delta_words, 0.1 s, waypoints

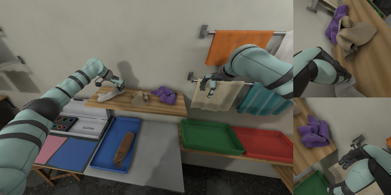R 275 272 414, 0 100 0, -8 0 100, 44, tips 13 11 105, 17 68 105, 4 67 105. L -170 365 577, -6 97 24, -97 0 -24, 0, tips 10 -38 104, 17 -37 104, 2 -41 107. Base. Head 9 36. Camera 769, 0 59 81, 100 0 0

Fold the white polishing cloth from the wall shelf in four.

R right 1 cw 1 open 1t500500500i500500500m500500500 L left 3 up 47 near 15 tipnear 2 ccw 5 tipright 1t504486495i499507497m502507497 B499500500 E500500
